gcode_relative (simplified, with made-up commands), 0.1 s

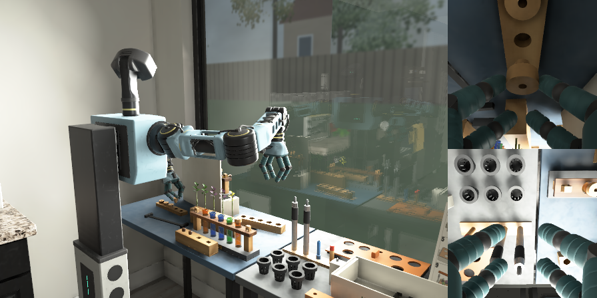R 383 -418 340, 0 1 -100, 0 100 1, 28, tips 18 -23 131, 19 22 131, -19 22 131, -19 -22 131. L 468 292 90, -2 -49 -87, 100 -4 0, 25, tips 18 20 131, 19 -21 131, -19 -12 129, -19 11 129. Base. Camera -636 -1184 673, 69 70 -18, 71 -71 -2

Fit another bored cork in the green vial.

T1 G91 G1 X0.0 Y0.0 Z0.0 A0.0 B0.0 C0.0 S28.6
T2 G91 G1 X-7.4 Y-12.4 Z17.7 A0.0 B0.2 C-0.6 S10.4
